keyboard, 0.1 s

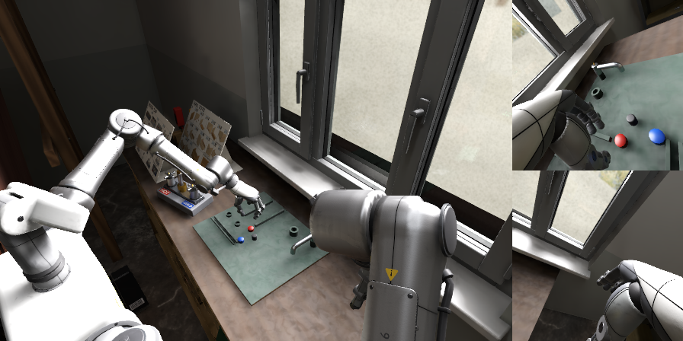R 195 467 307, 0 100 1, 96 0 27, 104, tips 9 -10 133, 25 112 135, 7 113 135, -11 113 131. L -72 833 893, 0 100 0, -99 0 15, 36, tips 14 -24 134, 26 -76 135, 6 -77 135, -11 -43 71. Base. Camera 1690, -3 57 82, 100 5 0

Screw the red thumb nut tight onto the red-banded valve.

L> d1 f2 s1
